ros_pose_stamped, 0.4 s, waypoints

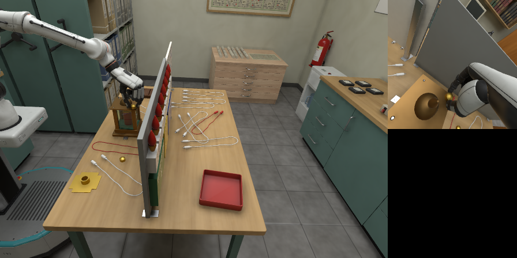R 744 13 193, -3 -9 -100, 100 -1 -3, 9, tips 16 44 177, 27 85 178, 8 63 99, -14 58 88, -31 58 79. Base. Camera 993 -990 753, 5 82 -57, 100 -2 6
pose: {position: {x: 0.7439, y: 0.0128, z: 0.1929}, orientation: {x: 0.710, y: 0.702, z: -0.042, w: 0.023}}
gripper: {position: 0.0085}
thumb: {thumb_x: 0.0159, thumb_y: 0.0444, thumb_z: 0.1766}
index: {index_x: 0.0270, index_y: 0.0852, index_z: 0.1783}
middle: {middle_x: 0.0084, middle_y: 0.0633, middle_z: 0.0987}
ring: {ring_x: -0.0137, ring_y: 0.0582, ring_z: 0.0880}
little: {little_x: -0.0307, little_y: 0.0584, little_z: 0.0795}
base: {forward: 0.0000, left: 0.0000, turn_left: 0.000}

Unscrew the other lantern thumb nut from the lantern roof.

pose: {position: {x: 0.7438, y: 0.0125, z: 0.1926}, orientation: {x: 0.709, y: 0.703, z: -0.043, w: 0.023}}
gripper: {position: 0.0000}
thumb: {thumb_x: 0.0124, thumb_y: 0.0664, thumb_z: 0.1736}
index: {index_x: 0.0331, index_y: 0.0663, index_z: 0.1733}
middle: {middle_x: 0.0083, middle_y: 0.0633, middle_z: 0.0988}
ring: {ring_x: -0.0138, ring_y: 0.0581, ring_z: 0.0872}
little: {little_x: -0.0304, little_y: 0.0584, little_z: 0.0796}
base: {forward: 0.0001, left: 0.0001, turn_left: 0.000}
